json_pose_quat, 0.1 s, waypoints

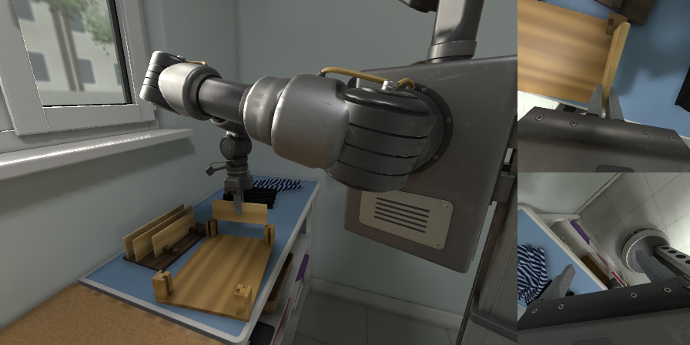R 399 -437 211, 0 0 -100, -100 0 0, 110. L 509 109 118, 0 0 -100, 51 -86 0, 8. Base. Camera -36 549 456, 68 -67 -29, -70 -71 -2
{"right": {"position": [0.399, -0.437, 0.211], "rotation": [0.000, -0.707, 0.708, 0.000], "gripper": 0.110}, "left": {"position": [0.509, 0.109, 0.118], "rotation": [0.000, -0.964, -0.266, 0.001], "gripper": 0.008}, "base": [0.000, 0.000, 0.000]}

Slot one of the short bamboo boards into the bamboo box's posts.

{"right": {"rotation": [0.003, -0.706, 0.709, 0.001]}, "left": {"position": [0.509, 0.108, 0.065], "rotation": [0.001, -0.964, -0.265, -0.001], "gripper": 0.000}}
